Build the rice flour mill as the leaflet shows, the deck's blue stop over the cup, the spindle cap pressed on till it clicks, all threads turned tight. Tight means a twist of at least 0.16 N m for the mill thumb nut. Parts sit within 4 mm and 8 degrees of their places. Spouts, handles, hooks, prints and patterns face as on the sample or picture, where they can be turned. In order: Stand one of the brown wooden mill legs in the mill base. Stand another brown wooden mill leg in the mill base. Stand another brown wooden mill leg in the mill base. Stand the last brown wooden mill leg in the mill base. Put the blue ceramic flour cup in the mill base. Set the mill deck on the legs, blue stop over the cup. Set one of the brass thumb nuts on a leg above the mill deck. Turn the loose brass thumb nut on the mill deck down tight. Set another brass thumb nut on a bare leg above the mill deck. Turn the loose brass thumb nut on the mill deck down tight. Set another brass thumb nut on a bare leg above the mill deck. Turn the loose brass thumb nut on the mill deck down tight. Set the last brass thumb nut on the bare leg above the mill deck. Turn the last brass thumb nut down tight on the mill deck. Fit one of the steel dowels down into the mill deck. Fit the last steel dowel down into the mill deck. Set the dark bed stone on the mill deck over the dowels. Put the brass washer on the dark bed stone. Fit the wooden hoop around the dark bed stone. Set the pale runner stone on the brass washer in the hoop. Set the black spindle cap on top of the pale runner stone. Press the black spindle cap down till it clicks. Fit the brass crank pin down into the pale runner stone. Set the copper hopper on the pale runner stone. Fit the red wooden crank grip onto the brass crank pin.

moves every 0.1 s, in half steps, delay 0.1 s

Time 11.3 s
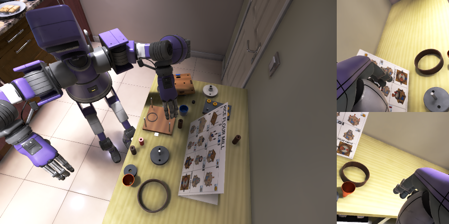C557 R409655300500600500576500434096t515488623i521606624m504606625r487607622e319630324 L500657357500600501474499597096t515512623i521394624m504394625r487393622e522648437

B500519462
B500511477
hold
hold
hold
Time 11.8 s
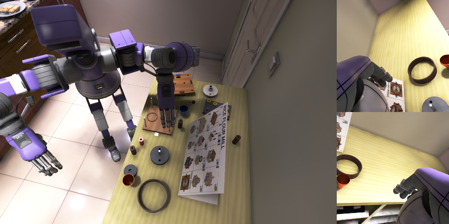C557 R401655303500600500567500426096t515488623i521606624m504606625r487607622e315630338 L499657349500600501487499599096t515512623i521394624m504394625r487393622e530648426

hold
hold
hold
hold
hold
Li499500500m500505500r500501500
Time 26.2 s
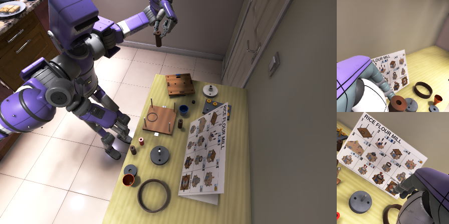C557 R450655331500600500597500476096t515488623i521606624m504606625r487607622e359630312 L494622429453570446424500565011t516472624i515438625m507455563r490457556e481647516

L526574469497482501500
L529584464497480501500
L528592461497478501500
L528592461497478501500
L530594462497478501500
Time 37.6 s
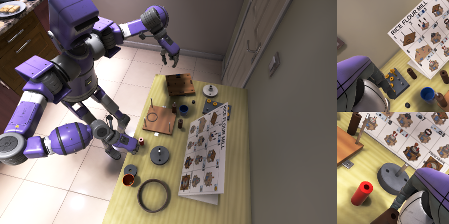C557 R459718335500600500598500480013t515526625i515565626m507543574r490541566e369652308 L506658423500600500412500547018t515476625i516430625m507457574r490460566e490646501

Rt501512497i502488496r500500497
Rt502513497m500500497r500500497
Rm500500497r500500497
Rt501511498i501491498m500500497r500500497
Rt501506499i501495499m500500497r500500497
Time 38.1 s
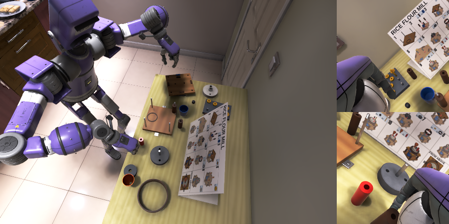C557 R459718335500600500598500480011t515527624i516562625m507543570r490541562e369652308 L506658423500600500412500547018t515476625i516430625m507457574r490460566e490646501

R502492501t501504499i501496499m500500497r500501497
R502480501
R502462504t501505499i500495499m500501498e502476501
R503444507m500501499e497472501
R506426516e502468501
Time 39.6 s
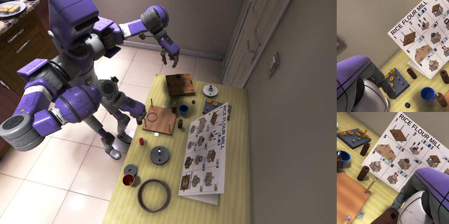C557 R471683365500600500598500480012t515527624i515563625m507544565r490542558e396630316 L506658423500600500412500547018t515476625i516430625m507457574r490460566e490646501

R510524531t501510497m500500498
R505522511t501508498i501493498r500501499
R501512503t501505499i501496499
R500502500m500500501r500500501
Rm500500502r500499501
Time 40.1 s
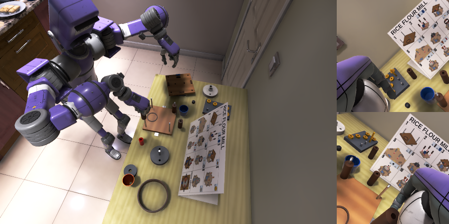C557 R473687371500600500598500480012t515527624i515564625m507544563r490543557e400631317 L506658423500600500412500547018t515476625i516430625m507457574r490460566e490646501

Rt500505499i500495499r500499501
R500502500
R499506504
R498510506
R500510507
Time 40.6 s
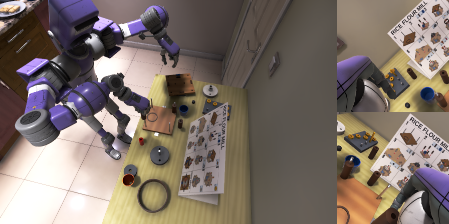C557 R473688371500600500598500480012t515527624i515564625m507544565r490542558e401631317 L506658423500600500412500547018t515476625i516430625m507457574r490460566e490646501

R500510507
R498510506
R499510504
R500512500
R500512500
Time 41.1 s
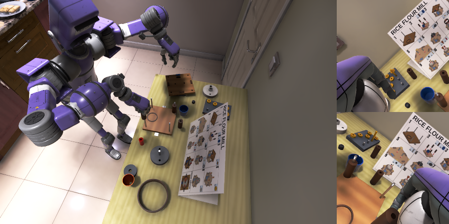C557 R473691373500600500598500480012t515527624i515564625m507544565r490542558e402633318 L506658423500600500412500547018t515476625i516430625m507457574r490460566e490646501

R500510500
R500508500
hold
R500500500
hold
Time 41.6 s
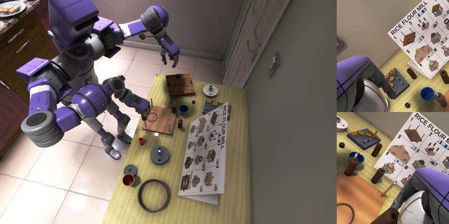C557 R473693373500600500598500480012t515527624i515564625m507544565r490542558e403634318 L506658423500600500412500547018t515476625i516430625m507457574r490460566e490646501

hold
R500506500
R500516500
R500534500
R500548500
R500560500e512532501
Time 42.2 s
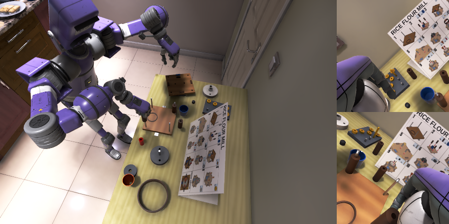C557 R473699373500600500598500480012t515527624i515564625m507544565r490542558e404638317 L506658423500600500412500547018t515476625i516430625m507457574r490460566e490646501

R500568500e513532502
R500564500
R498552499
R500532500
R500518500
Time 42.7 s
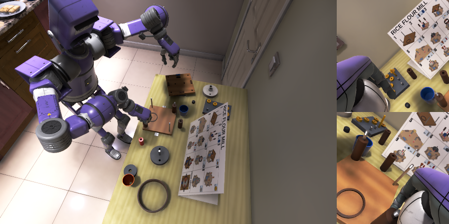C557 R473713372500600500598500480012t515527624i515564625m507544565r490542558e406644317 L506658423500600500412500547018t515476625i516430625m507457574r490460566e490646501

hold
Rt501505499i501494498m500500501r500500501
Rt501506499i501492498
R499500502t501508498m500500499r500500499
Rt501507498i501493498
Rt500503499i500497499m500500499r500500499
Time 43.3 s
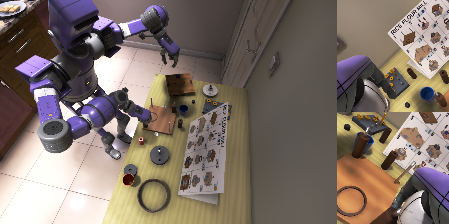C557 R473714373500600500598500480012t515527624i515564625m507544564r490542557e406646317 L506658423500600500412500547018t515476625i516430625m507457574r490460566e490646501

Rt500499500i500501500m500500501r500500501
Rt500498500i500501500
Rt500498500i500502500
Rt500497500i500502500
Ri500502500
Rt500499500
hold
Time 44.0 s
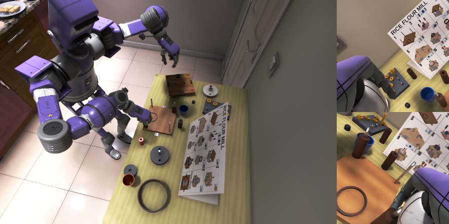C557 R473714373500600500598500480017t515524624i515567625m507544565r490542558e406646317 L506658423500600500412500547018t515476625i516430625m507457574r490460566e490646501

hold
R500488500 L504510491500502500500t500504500i499496500
R501474498 L508520481t500505500i499495500
R499454494i500502500m500499503r500499502 L512534467500504500500
R493438488m500499505r500499505e479458496 L517546456500504500500i500498500
R486424471m499500506r500499505e456452487 L522562442500506500500
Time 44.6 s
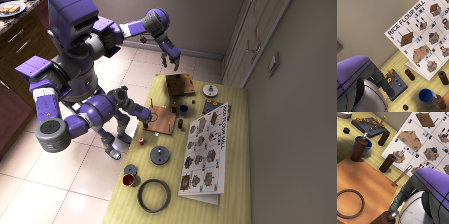C557 R473709372500600500598500480017t515524624i515568625m507544566r490542559e405643317 L507662419499600500413500549024t515481625i515426625m507457574r490460566e491648499

R477420456m499500505r500499504e436458481 L527572431500506500500
R470420441m500500502r500499503e419468477 L527576427500508500500
R466430436501500503500m500500502e417476480 L526576428499508497500
R463428432m500500502 L527576427499508497500
R464430435 L528574430498506499500
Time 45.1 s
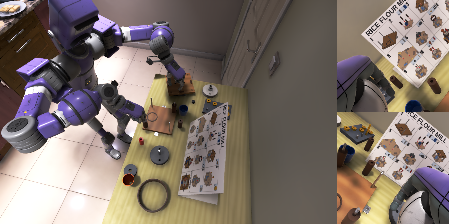C557 R466689360500600500598500480018t515524624i515570625m506543572r490540565e388633312 L514680402499600500416499554025t515481625i515425626m507457574r490460566e495656487

R465428433 L529576428498506499500
R465430433 L528576430498508499500
R463430432 L525566437e502524451
R464432435 L520554448498504499500
R468440443 L516538462499504497500
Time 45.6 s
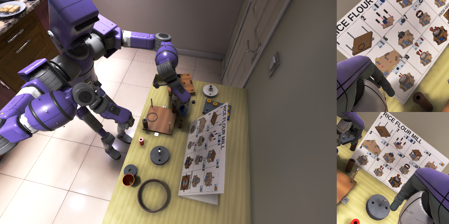C557 R457670343500600500598500480018t515524624i515570625m506543574r490540566e368633310 L521699384499600500419499559025t515481625i515425626m507457574r490460566e496665473

R475450452e466496504 L511526473
R483464464 L506514487500502500500
R488476478
R493488488
L500498500
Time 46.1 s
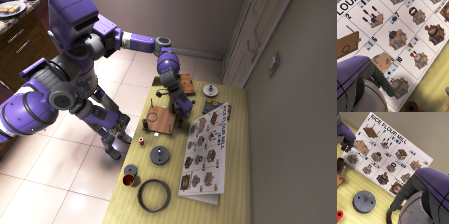C557 R450658331499600500598501480018t515524624i515570625m506543574r490540566e359633311 L523706378500600500421499561025t515481625i515425626m507457574r490460566e496667468

hold
hold
hold
L498508496
L497520491
L494534487498500499500
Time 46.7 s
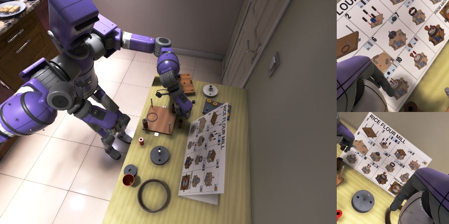C557 R450658331499600500598501480018t515524624i515570625m506543574r490540566e359633311 L523707377500600500421499561025t515481625i515425626m507457574r490460566e496668467

L494542487
L497544491
L499540497
L500528500
L502516501
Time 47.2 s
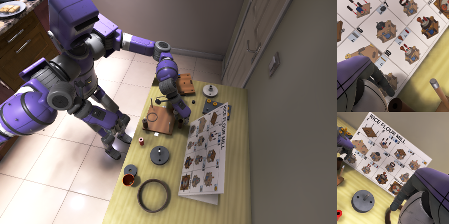C557 R450658331499600500598501480018t515524624i515570625m506543574r490540566e359633311 L522717375500600500421500561025t515481625i515425626m507457574r490460566e495673466

L500508500
hold
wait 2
Lt500494500i500505500
hold
Lt500494500i500506500
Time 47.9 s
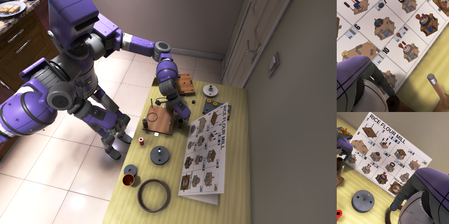C557 R450658331499600500598501480018t515524624i515570625m506543574r490540566e359633311 L522718375500600499421500561021t515478625i515428626m507457574r490460566e494674466

Lt500495500i500506500
Lt500495500i500506500
Lt500495500i500506500
Lt500499499i500502499
Lt500494498i501507498r500500499
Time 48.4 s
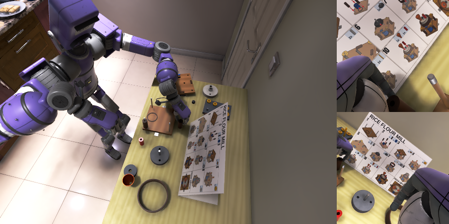C557 R450658331499600500598501480018t515524624i515570625m506543574r490540566e359633311 L522718375500600499421501561012t515472625i515434626m507457574r490460566e494674466

Lt501489497i502511497m500500497r500500497
Lt501486496i502513496
Lm500500497r500500497
Lt501489497i501510497m500500497r500500497
Lt501494499i501506499m500500497r500500497
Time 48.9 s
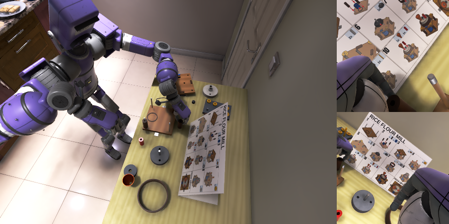C557 R450658331499600500598501480018t515524624i515570625m506543574r490540566e359633311 L522718375500600499421500561010t515471624i515436625m507456570r490460563e494674466

Lt500495499i501505499m500500497r500500497
Lm500500497r500499498
L500494500m500499498
L500482500r500498499
L497466498
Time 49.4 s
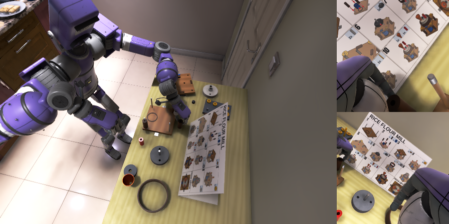C557 R450658331499600500598501480018t515524624i515570625m506543574r490540566e359633311 L522718375500600500421500561011t515472624i515435625m507456566r490459559e494674466

L490450493e507472493
L481436489
L471424483
L464418478
L460418478
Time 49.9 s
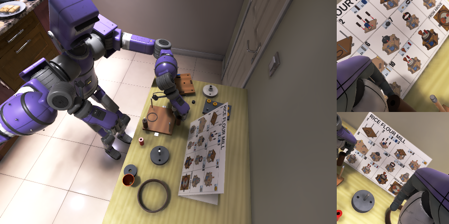C557 R450658331499600500598501480018t515524624i515570625m506543574r490540566e359633311 L517702372500600499421501561011t515472624i515435625m507456566r490458558e496665462

L461422479
L466434482e500460471
L476460486
L484490492
L492510494
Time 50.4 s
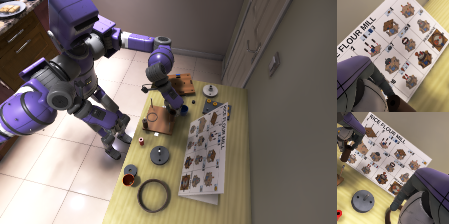C557 R450658331499600500598501480018t515524624i515570625m506543574r490540566e359632311 L509686368500600499421501561011t515472624i515435625m507456566r490458558e496658456

L497508498
hold
hold
hold
L500502500
L499506497
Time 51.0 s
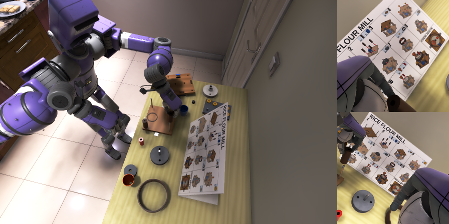C557 R450658331499600500598501480018t515524624i515570625m506543574r490540566e359632311 L508687367500600500421500561011t515472624i515435625m507456566r490458558e496659456

L496510495
L496510495499500497500
L496510495
L496510495499500497500
L497510498
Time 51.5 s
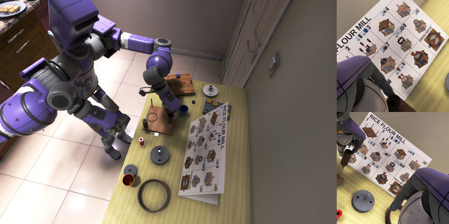C557 R450658331499600500598501480018t515524624i515570625m506543574r490540566e359632311 L507690366502600499421502561011t515472624i515435625m507456566r490458558e496660455

L498510499
L500512500
L500514500
L500510500
hold
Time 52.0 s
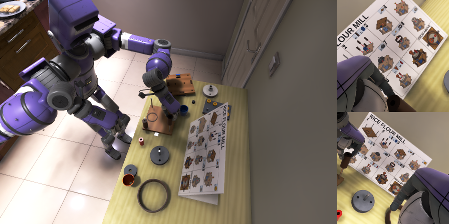C557 R450658331499600500598501480018t515524624i515570625m506543574r490540566e359632311 L507692366502600499421502561011t515472624i515435625m507456566r490458558e496662455

L500500500
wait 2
L500508500
L500520500
L500536500
L500550500
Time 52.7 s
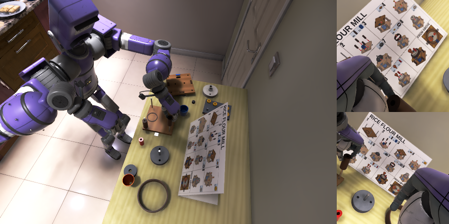C557 R450658331499600500598501480018t515524624i515570625m506543574r490540566e359632311 L507696366502600499421502561011t515472624i515435625m507456566r490458558e495664455

L500564500
L500568500e496528507
L500560500
L500546500
L500530500
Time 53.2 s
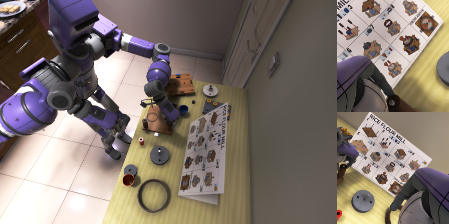C557 R450658331499600500598501480018t515524624i515570625m506543574r490540566e359632311 L507711366502600499421502561011t515472624i515435625m507456566r490458558e494672457

L500514500
L500504500t501495499
hold
hold
Lt500497499i500503499
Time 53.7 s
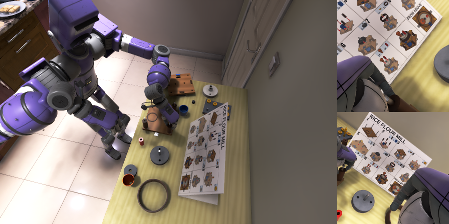C557 R450658331499600500598501480018t515524624i515570625m506543574r490540566e359632311 L507714366502600499421502561011t515472624i515435625m507456566r490458558e494673457

Lt499500500i500499500
Lt500501500
Lt500502500i500498500
Lt500502500i500498500
Lt500503500i500497500
Lm500500501r500500501
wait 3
L501488503t500505500i500495500m500501503r500501502
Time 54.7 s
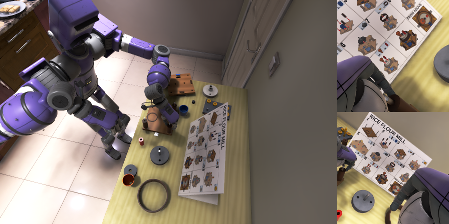C557 R450658331499600500598501480018t515524624i515570625m506543574r490540566e359632311 L507714366502600499421502561018t515476624i515430625m507456567r490458559e494673457

L502472504m500501505r500502504
L504452512499500502500i500496500m499501505r500501505
L508442524496500502500t500502500m499500504r500501504
L520454557492500504500e510478564
L533474584490500508500
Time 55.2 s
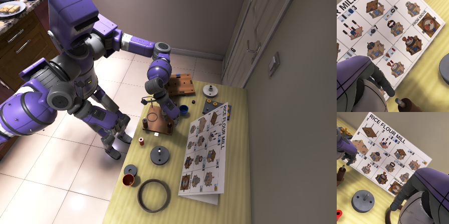C557 R450658331499600500598501480018t515524624i515570625m506543574r490540566e359632311 L508704370501600497421503561025t515481624i515425625m506457573r490460565e496668464

L548488597488500511500m500500501r500500501
L559496588489500512500
L580500561489500512500
L599500535488500511500
L607502516489500509500
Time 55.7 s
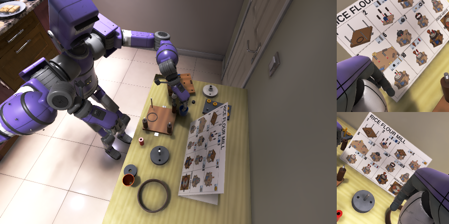C557 R450658331499600500598501480018t515524624i515570625m506543574r490540566e359632311 L524702390491599487420501561025t515481624i515425625m506457574r490460566e494668484

L610502508489500509500e506494480
L609500503487500508500e509492465
L606502503487500508500
L594510503490500508500
L577520503491498506500
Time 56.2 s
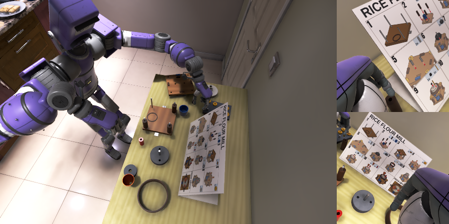C557 R450658331499600500598501480018t515524624i515570625m506543574r490540566e359633311 L552702391482595476421500561025t515481624i515425625m506457574r490460566e496667474

L549522499493498503500
L529522500496500502500
L513516499
hold
hold
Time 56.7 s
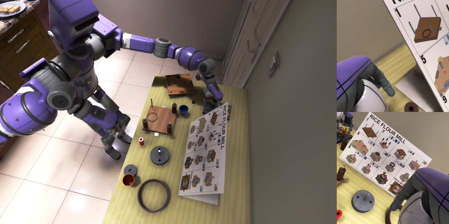C557 R450658331499600500598501480018t515524624i515570625m506543574r490540566e359633311 L562707392479594472421500561025t515481624i515425625m506457574r490460566e496668467

hold
L496506495
L493516486
L490528479
L488538478
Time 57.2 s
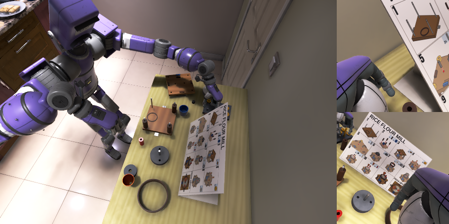C557 R450658331499600500598501480018t515524624i515570625m506543574r490540566e359633311 L561709389479594473421500561025t515481624i515425625m506457574r490460566e496670466

L489540483
L492536490
L496526495
L499518497
hold
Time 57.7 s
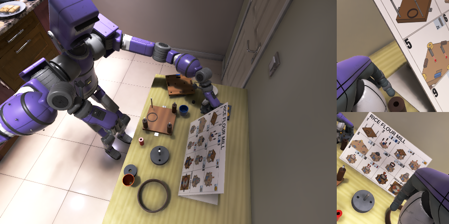C557 R450658331499600500598501480018t515524624i515570625m506543574r490540566e359633311 L559718386479594473420500561025t515481624i515425625m506457574r490460566e494674464

hold
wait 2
Lt500498500i500503500
Lt500495500i500505500
Li500505500
Lt500496500i500505500
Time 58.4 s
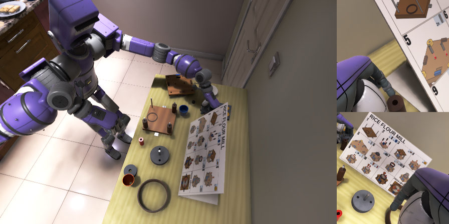C557 R450658331499600500598501480018t515524624i515570625m506543574r490540566e359633311 L559719386479594473420500561021t515478624i515428626m506457574r490460566e494674464

Lt500497500i500505500
Lt500497500i500505500
Lt500496500i500505500
Lt500496500i500506500
Lt500496500i500506500
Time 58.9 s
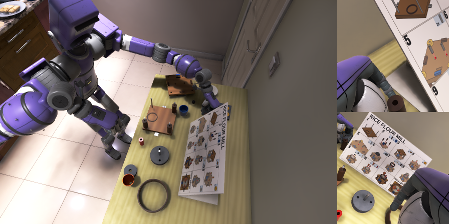C557 R450658331499600500598501480018t515524624i515570625m506543574r490540566e359633311 L559718386479594473420500561013t515474624i516435626m506457574r490460566e494674464

Lt500498500i500504499
Lt501492498i501508497m500500498r500500498
Lt501487496i502512495m500500497r500500497
Lt501487496m500500497r500500497
L498500499t501486496i502513496m500500497r500500497
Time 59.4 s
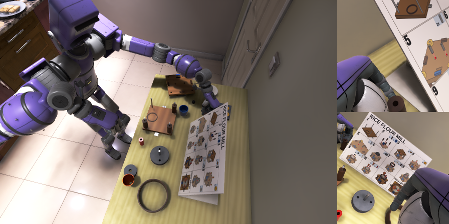C557 R450658331499600500598501480018t515524624i515570625m506543574r490540566e359633311 L559718386479594473420500561011t515473624i516438625m506457572r490460564e494674464

Lm500500497r500500497
L500500500m500500497r500500497
Lm500500497r500499497
L500498500
L500486500m500500497r500499498
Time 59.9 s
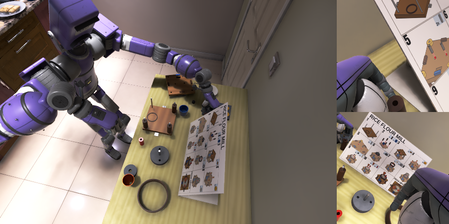C557 R450658331499600500598501480018t515524624i515570625m506543574r490540566e359633311 L559719386479594473420500561010t515472624i516437625m506456567r490459559e494674464

L497472501
L489454502501504498500m500500497r500499498
L478438507500508500500
L462422510500510500500e508468542
L450414514500512500500m500499499r500499499
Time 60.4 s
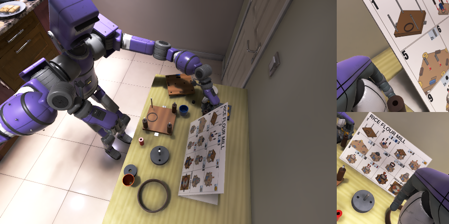C557 R450658331499600500598501480018t515524624i515570625m506543574r490540566e359633311 L556708387479594473423500563010t515472624i516437625m506456563r490458556e496669470

L442410514502516501500
L441414516501516503500
L433422518499516502500
L423440521499514502500
L410464524500514500500e491490557
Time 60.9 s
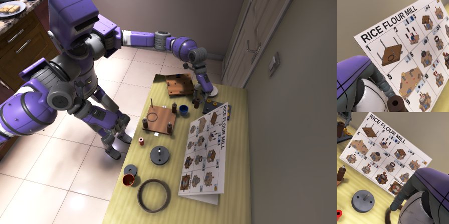C557 R450658331499600500598501480018t515524624i515570625m506543574r490540566e359633311 L540686391476594476431501573011t515472624i516437625m506455563r490457555e496663482

L400486527502516501500e486496560
L397500528501516503500e483502558
L397502528501516503500e481502557
L396502526501516503500
L396500526501516503500
